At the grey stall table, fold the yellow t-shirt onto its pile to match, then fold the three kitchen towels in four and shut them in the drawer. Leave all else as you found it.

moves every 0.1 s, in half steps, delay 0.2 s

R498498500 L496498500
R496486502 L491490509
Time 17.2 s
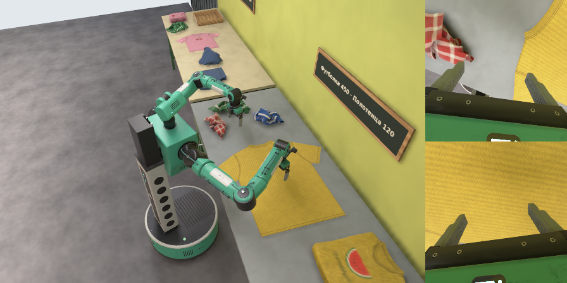C543 R575850549501600500555500417110e519810475 L516834652499600500555500416110e456790722

R496468502 L480474523
R496446504500500498500 L467458538500500498500
R494434506502500498500 L457448549
R494424506502500498500 L452442555502500498500
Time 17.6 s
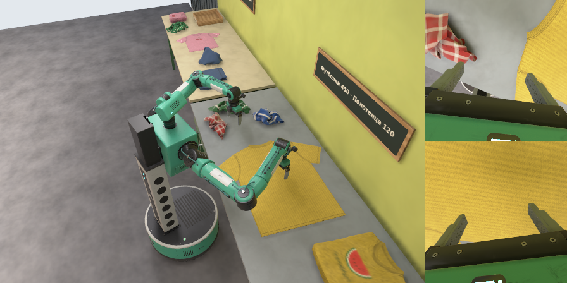C543 R575847549501600500555500417110e520810476 L514830655499600500555501417110e454789723

R496418506 L450436562502500498500
R496414506500500498500 L448432564502500498500e428454531
R495414508 L446432564502500498500e420444528
R494414506502500498500 L444430564e421452523
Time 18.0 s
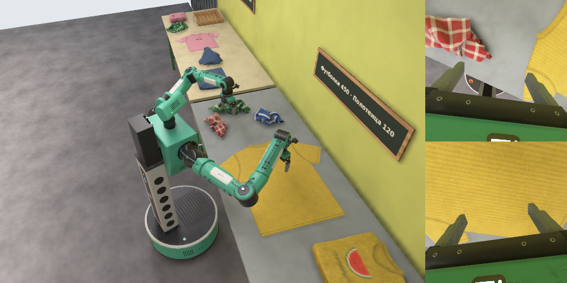C543 R575831550502600501555500417110e521806478 L505818666501600500555500416110e443785731

R494414506502500498500e509458519 L444432564502500498500e421454519
R497414508e507454520 L446432566e419456516
R495414508500500498500 L446432564502500498500e418454510
R496416506502500498500e503452522 L446432564e422464507
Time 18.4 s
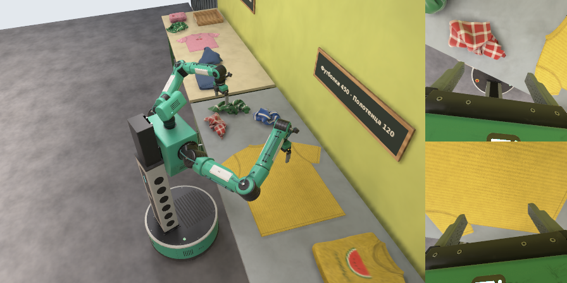C543 R574814551503600502555500417110e523799481 L494804680503600502555500416110e426774737

R496414506502500498500e495440520 L446432564502500498500e420462501
R494414506e489430521 L446434564502500498500e420460495
R494414506500500498500e484424523 L446432564e421462491
R494414506502500496500e480424523 L446432564502498498500e427466487
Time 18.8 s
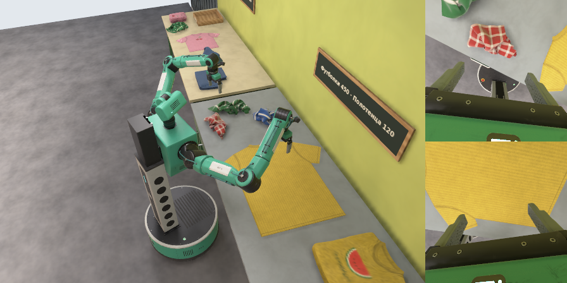C543 R574796553504600503555500417110e523788485 L484791693504600502555500416110e408766739

R497414508e476424526 L446434562e429468485
R496420506e476428530 L448436560502500498500e441474486
R494428506500500498500e478436528 L456442553e457488493
R496442504e480450523 L463454543502500498500e474498498
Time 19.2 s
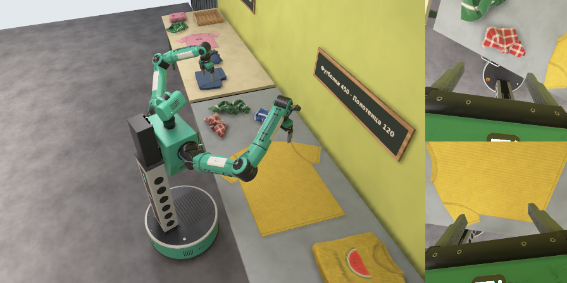C543 R573779554506600504556500417110e519773489 L473777706506600503555499417110e392759736

R498456504e483460521 L472466534e480494495
R498472502e489476515 L481478521502500500500e485492493
Re497488508
hold
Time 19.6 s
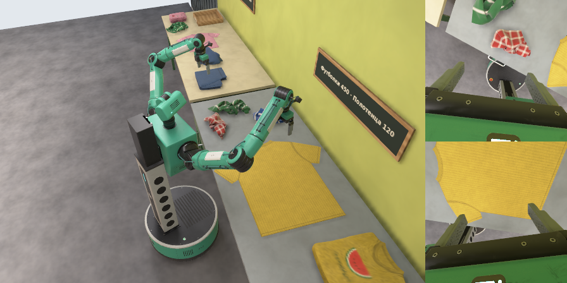C543 R573768555506600504555500417110e515762494 L467768715507600504555499417110e384757735

hold
hold
hold
L496498500
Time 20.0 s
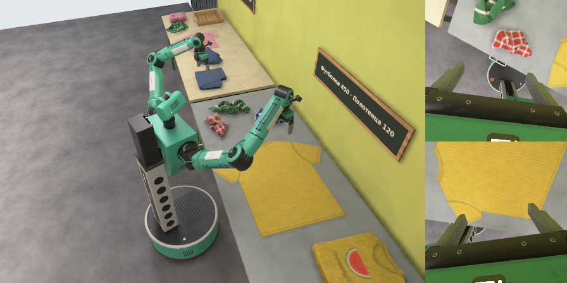C543 R573767555506600504555500417110e514760495 L467768715507600504555500417110e383756735

R494496498 L494498500
hold
R494496500
hold
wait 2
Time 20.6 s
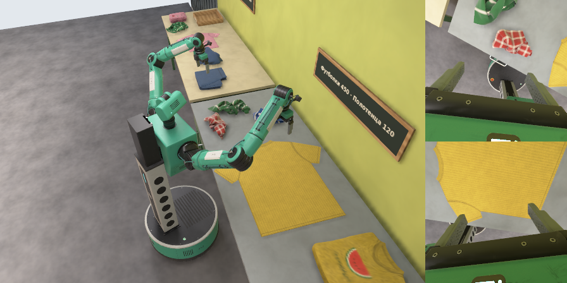C543 R572767555506600504556500417110e514760495 L466767716507600504555500417110e383756735

B499494496
B497484489
B494472482
B492461475
L501494488 B490451469
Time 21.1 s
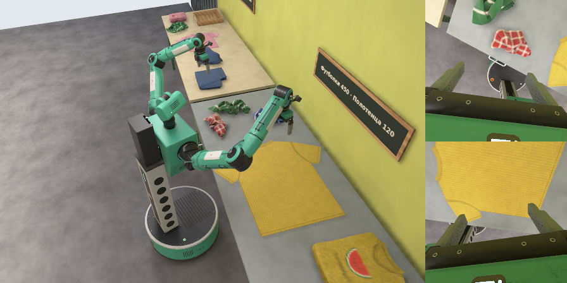C543 R572766552507600503554499416110e514760491 L468768714507600503554499416110e386756733

R500500494502500500500 B488444463
B486438459
B485434456
B485433456
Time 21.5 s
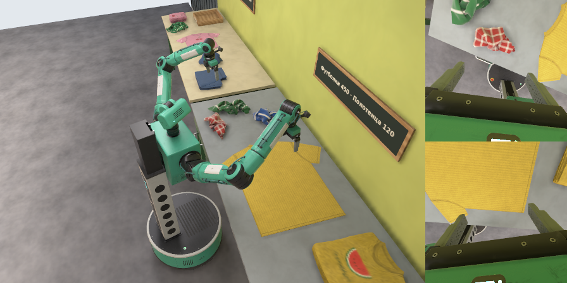C543 R576767518507600503547500412110e512760464 L486767688507600503546500411110e404756715

B485434456
B485436458
B487441461
B489449466
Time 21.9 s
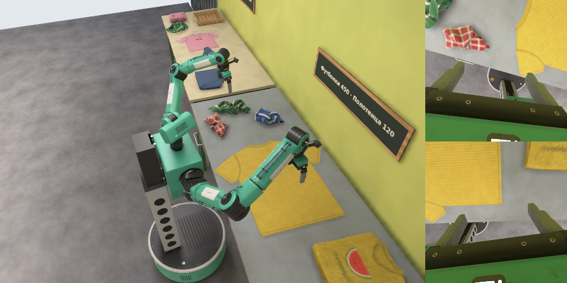C543 R574767471507600503535500407110e504760425 L506767651507600503535500406110e429756688

B491458472
B493468479
B496479486
B499491494
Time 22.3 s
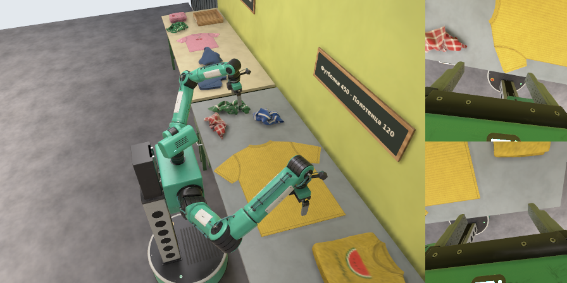C543 R568767433507600503526501403110e494760395 L519767619508600502526500403110e446756665

hold
hold
hold
hold
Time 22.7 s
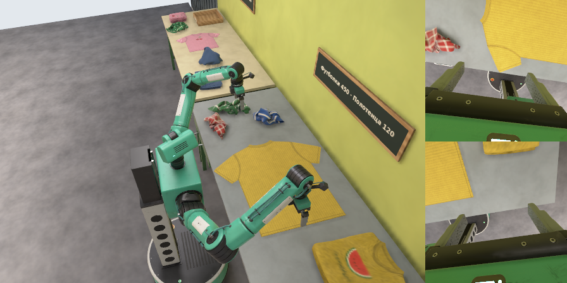C543 R567767425507600502524500403110e491760388 L522767612508600502523500403110e450756659

hold
hold
hold
hold
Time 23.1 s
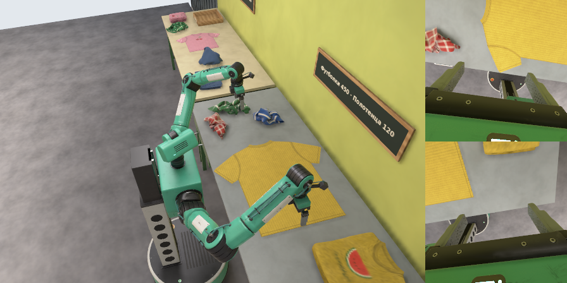C543 R566767424507600502524500403110e491760388 L522767612508600502523500403110e450756659

hold
Re500494498 Le502496502
R496500500e500490496 Le500492506
R496500500e499490492 L496500500e501490508
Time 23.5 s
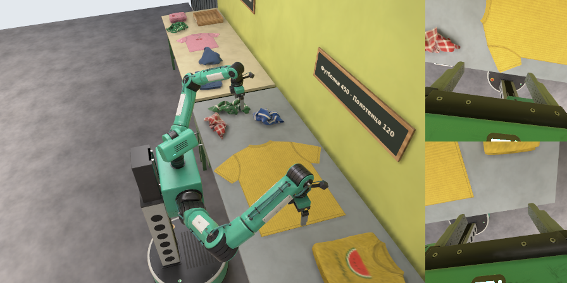C543 R567767425507600502524500403110e491760388 L522767612508600502523500403110e450756659

Re501490492 Le501488508
Re501488490 Le499484510
Re501486488 Le499482512
Re501484486 L498500500e499480512
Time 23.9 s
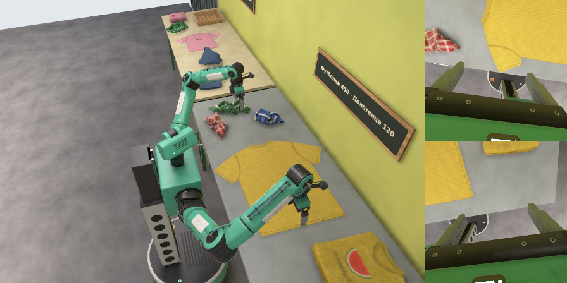C543 R566767425508600502524500403110e491759387 L522767612508600502523500403110e449754660

Re501482486 Le499478512
Re501480486 Le499476512
Re501480486 Le499476514
Re501480486 Le499474514
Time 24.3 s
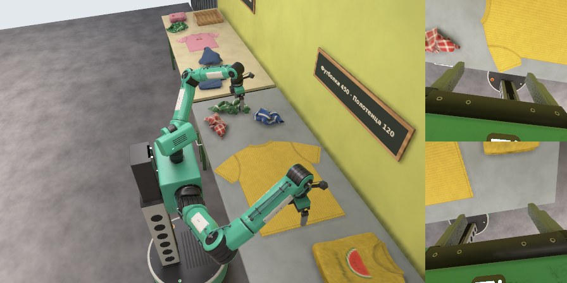C543 R567767425507600502524500403110e491755384 L522767612508600502523500403110e449750662

Re501480486 L498500502e499474512
Re501480486 Le499476512
Re501480488 Le501474512
Re501480488 Le501474512
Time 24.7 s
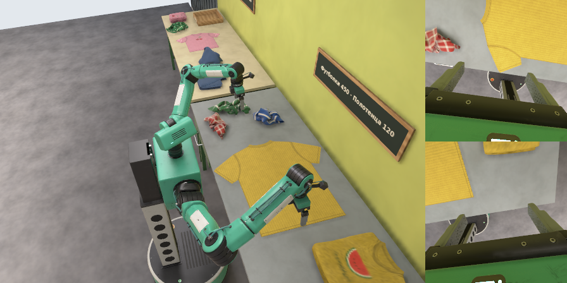C543 R567767425508600502524500403110e490752380 L522768612508600502523500403110e448744665

R496498500e501478488 Le501472510
Re499478490 Le501472510
Re501480492 Le501474508
Re502484494 Le500480506
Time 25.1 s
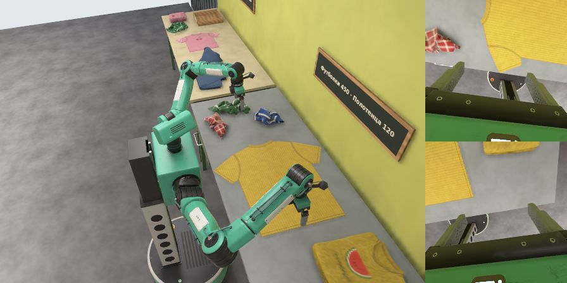C543 R567767425508600502524500403110e490748377 L522768612508600502523500403110e448739668

Re502486494 Le502482506
Re502486496 L498496500e502484504
R496496502e502488498 Le502486504
R496496500e502490500
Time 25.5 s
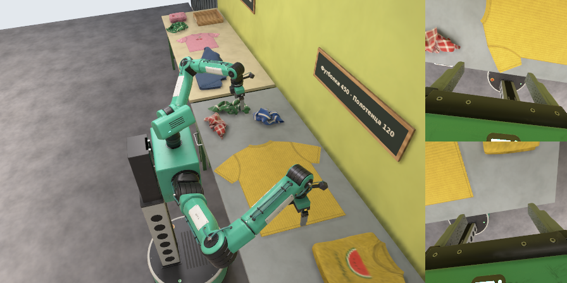C543 R567767425508600502524500403110e490744375 L522768612508600502523500403110e447734669

hold
hold
hold
hold
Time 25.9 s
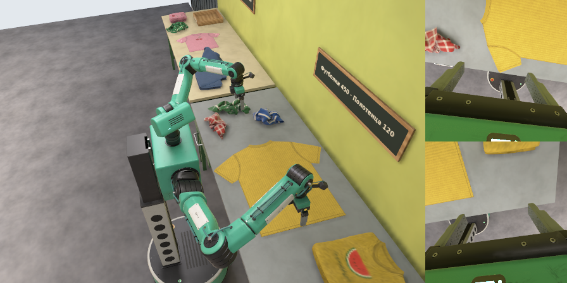C543 R567767425508600502524500403110e489743375 L522767612508600502523500403110e447732670

R491516513500500498497e506514496 L492518495500500500497
R486538525502500498492e509534489 L487542487500500500491
R482560535502500496500e513552487 L483564481500500502500
R481570541502500494494e511556487 L480576477498500502494
R475578548502500494500e511558489 L478586475498500502500
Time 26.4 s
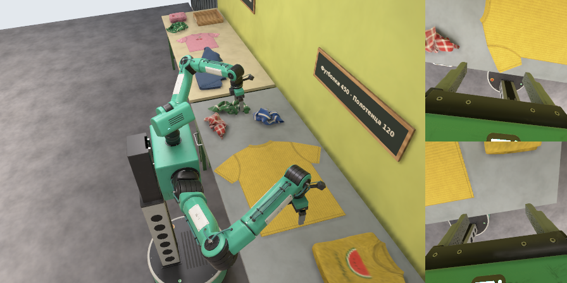C543 R565771427508600502524500403102e490746373 L521772611508600502523500403101e447733670

R473582552502500494494e509552491 L476590474498500502494
R473586552502500494500e508544493 L476594474
R473586552504500494494e506536496 L476594472498500502494
R473586552504500494500 L476596472498500504500
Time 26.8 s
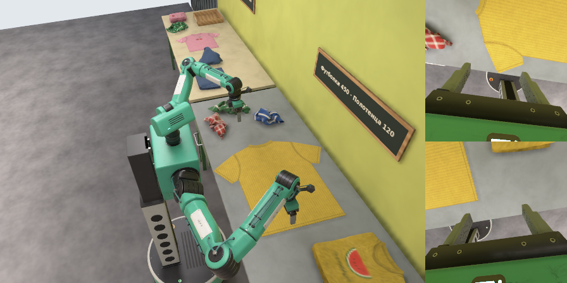C543 R562787436513599503523500403090e492758371 L517789606506600501523500403089e449738672

R473586552504500494494 L476594472498500504494
R475586552501500492500 L476594474
R473586552501500492494 L476594474500500502494e538522495
R473586550502500494500 L476594472500500502500e544522493
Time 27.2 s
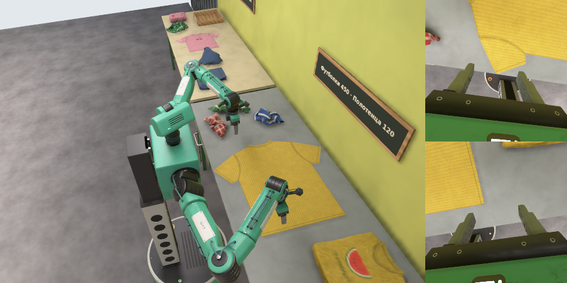C543 R557805447517598504523500403078e493764370 L512809600503600501523500403077e454743673

R473586550504500494494e531508514 L476592472498500502494e545528491
R475586548504498494500e535518516 L472592472498500502500e546532493
R473588544503498492494 L468592474498500502495e547536489
R473590538503500490500e535522518 L460590475e543540491
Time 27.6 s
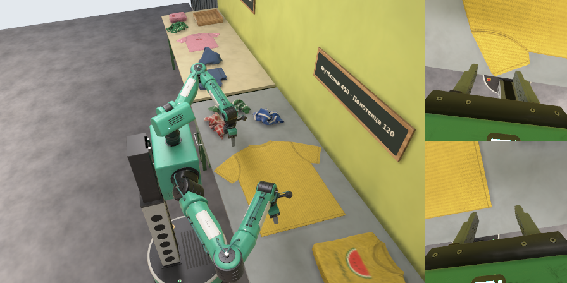C543 R552824458522597505523499403066e498765373 L508829594501600501524500403065e463748672

R472592532503500486495e533530516 L454588477498500500495e540546491
R470594528503500486500 L448586477e534564496
R472592526505500486497 L448582477500500500496e528582502
R473586522505500486500 L451576481
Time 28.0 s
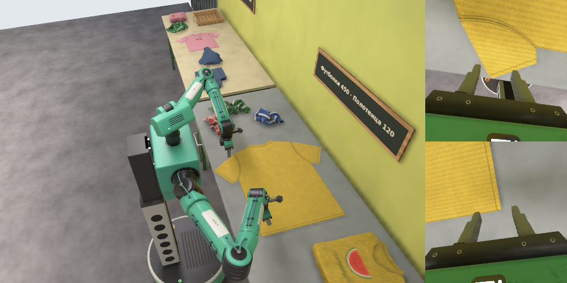C543 R548843466529595507523500403055e505770376 L500849589500600500524500403055e472756670

R477574520503500488500e527544518 L459566485e518572497
R481556515501500490500 L467550486e512560497
R487540511502500494500 L473536490e508542497
R490520507 L486520495
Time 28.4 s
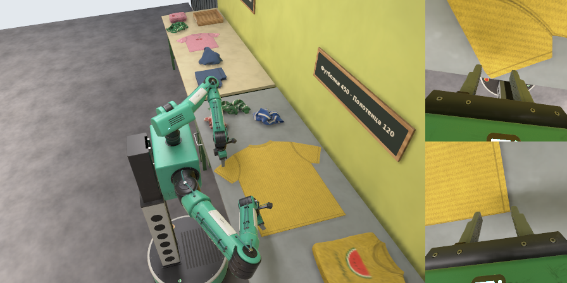C543 R543861471538592509523500403052e512777380 L490865585500600500523500403051e477772669

R494508500502500498497
hold
R498498498500500500500 L498498500
hold
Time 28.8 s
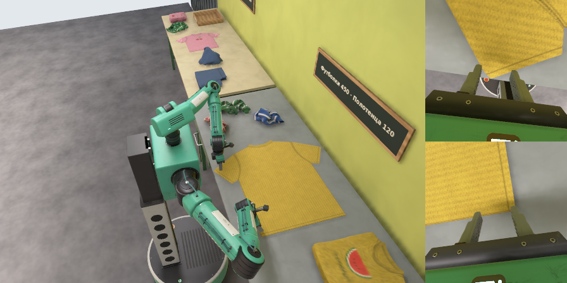C543 R541867473541591510523500403049e514781382 L487870584500600500524500403051e478778668

hold
hold
hold
hold
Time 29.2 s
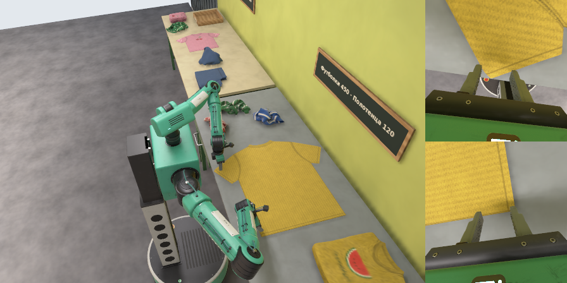C543 R541867472541591510523500403049e514781381 L487870584500600500523500403051e478778668

R500500500
L500498498
R500498498
hold
R498498500
hold
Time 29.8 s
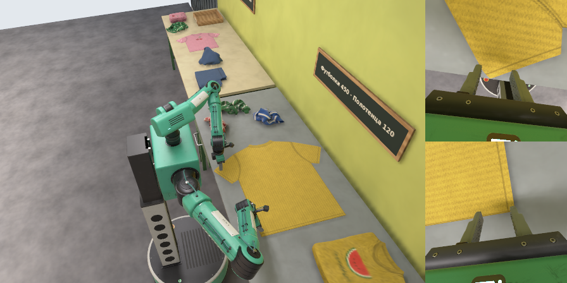C543 R542867472541591510523500403049e514781381 L488870583500600500523500403051e479778668

R500502502 L498502500
R502506502 L498506500
R502510504 L498508498
R502510504 L500506498
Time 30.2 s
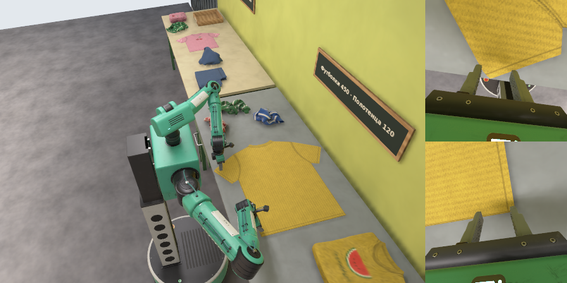C543 R542868472541591510523500403049e514781381 L487870583500600500523500403051e479778668

R502510504 L500506498
R504508504 L500506498
R504508504 L498506498
R502508504 L500506498
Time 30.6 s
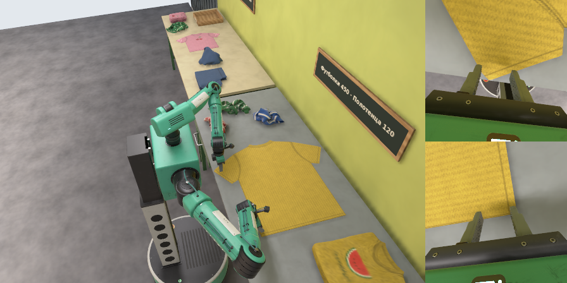C543 R543870473541591510523500403049e516782383 L488872583500600500523500403051e480779668

R502508504 L500508498
R502508504 L498508498
R500510502 L498508498
R498510500 L498510498
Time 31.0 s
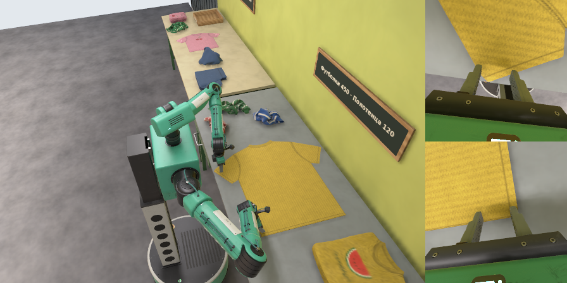C543 R544872474541591510523500403049e517783384 L488873582500600500524500403051e480780667

R498510500 L498510500e496514502
R498510500 L498510500e494518502
R498510500 L498510500e492520505
R498512500 L498512500e490524505
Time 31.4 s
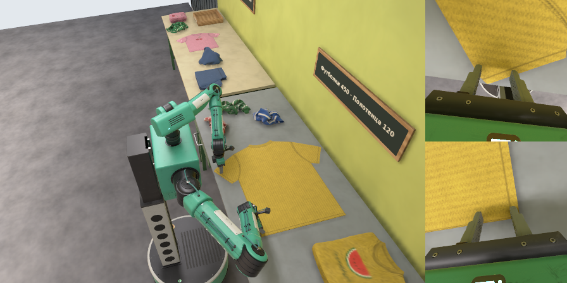C543 R544874474541591510523500403049e518784385 L488875582500600500523500403051e481783667

R498510500 L498510500
R498510500e500512502 L498512502
R498510500e496516496 L498512502
R498510498e496514496 L498510500
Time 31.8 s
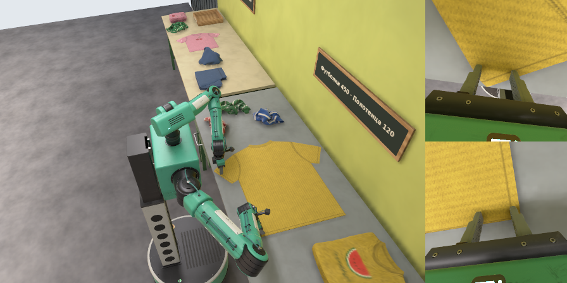C543 R544877474541591510523500403049e519785386 L488878582500600500523500403051e479787667

R498498500e502498500 L498496500500500500497
Re506492504 L500494500500500500508
L500496500
hold
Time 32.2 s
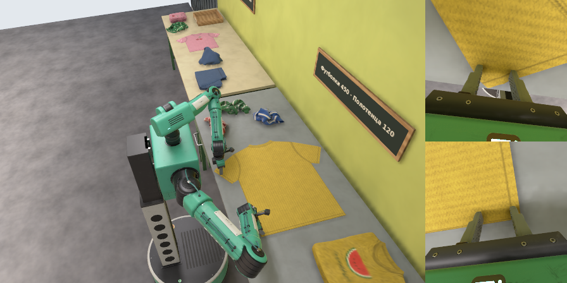C543 R544877474541591510523500403049e518787385 L488879582500600500524500403048e479788667

hold
hold
R498500498
R500500498 L498502498
R500502500 L498504498
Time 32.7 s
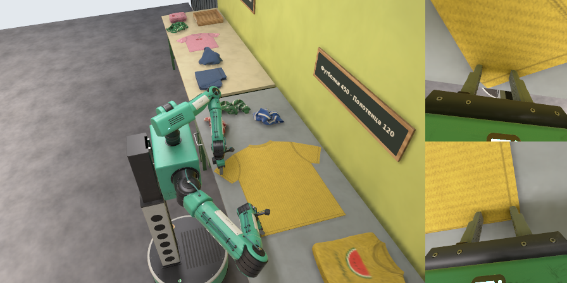C543 R544877474541591510523500403049e519786385 L488879582500600500523500403049e479788667

R500502500 L498504500
L500504500
L500504500
hold
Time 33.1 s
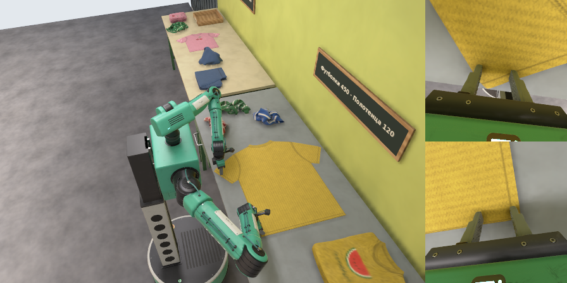C543 R544878474541591510523500403049e519786385 L488879582500600500523500403049e479788667

R500504500 L498504500
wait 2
R500504500500498500495 L500504500500502500495
R498504502
R498502504500500500494 L498504500500500500492
R498504504
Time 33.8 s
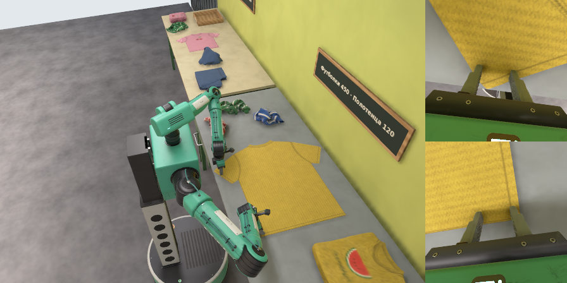C543 R544878474541591510524500403044e519786385 L488880582500600500523500403046e479788667

R498504506500500500495 L498504502500500500495
R496504506
R496502506500500502494 L498502500500500500494
R496504506 L498504500
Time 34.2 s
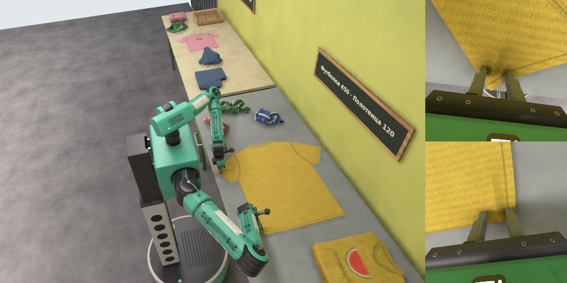C543 R544878474542590510523500403034e519787386 L488880582500600500523500403034e479788667

R496504506500500500495 L498504500500498500494
R496504506
R496504506500500500494 L498504502500500500495
R496504504
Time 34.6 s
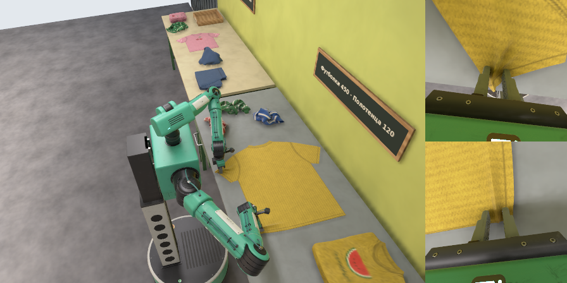C543 R544878476541591509523499403023e520787387 L488880582500600500523500403022e479788667

R496504504500500502494 L498504502500500500494
R496504506
R496504506500500500496 L498504500500500500496
R496504506
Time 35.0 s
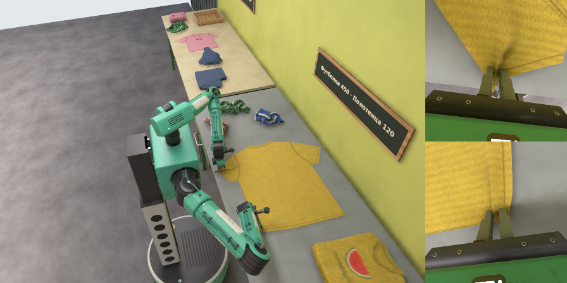C543 R544878476541591509523499403012e521787388 L488880582500600499523499403012e479788667

R496504506
R496504506
R496504506
hold
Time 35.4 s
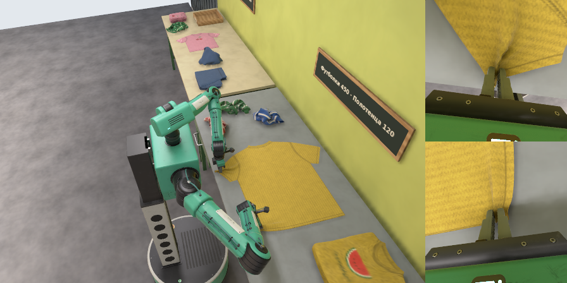C543 R544878477542590509523499403007e522788389 L488880582500600499523499403007e479788667

hold
R496504502
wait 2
R498502500500500502500 L498500502
R498498502500500506500 L500490502502498502500
R500492502501500510495 L504476502502498504495
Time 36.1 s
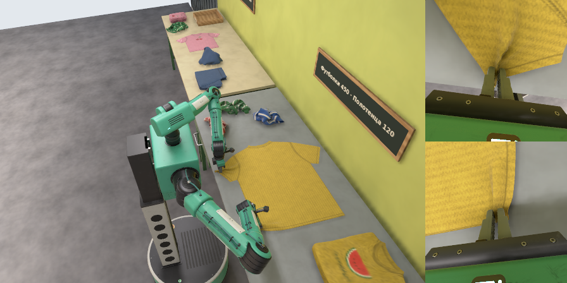C543 R543878478542590509523499403007e523788389 L488880582500600499523499403007e479788667

R504484502499500512500 L510460501500500506500
R506476502497500514500 L514448505498500506500
R508472503497500516500 L520444507498500506500
R510472505497500516500 L525442508498500506500e496454506
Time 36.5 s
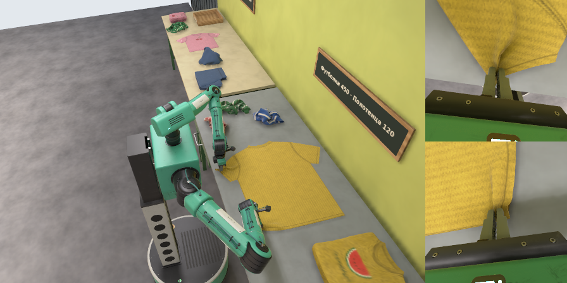C543 R544876478536593509523500403004e523786389 L489875582498600500523501403004e479785668

R514474505495500518500e508486505 L531442508498500506500e496452502
R516474505495500518500e517474515 L535444510498500506500
R516476503495500518500 L539446511499500508500
R518476505495500516500 L541450511499500508500
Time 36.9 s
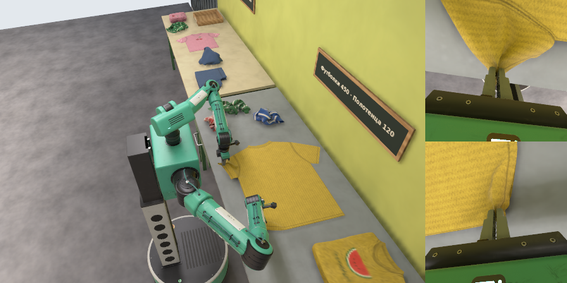C543 R546871479525597507523501403004e524782390 L495863584493600499523500403004e477776669

R520478507495500516500 L545452513498500506500
R522480506495500516500 L549456513498500506500
R524480506495500516500 L553460514498500506500e508476493
R524482506495500516500 L555464514498500506500e513476489
